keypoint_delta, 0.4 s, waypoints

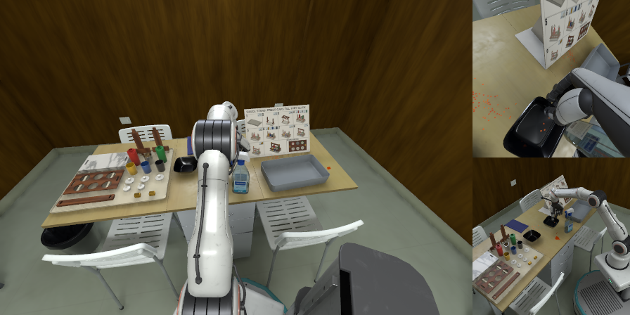R -26 662 791, -34 93 -15, 86 37 36, 0, tips 21 56 176, 33 75 178, 7 74 177, -14 59 81, -31 59 73. Base. Head -68 39. Camera 754, 0 64 77, 100 0 0

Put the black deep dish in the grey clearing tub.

R596470482496499504497500502t504529488i497485494m500487493r500502498l500500499 B500500500 E500500
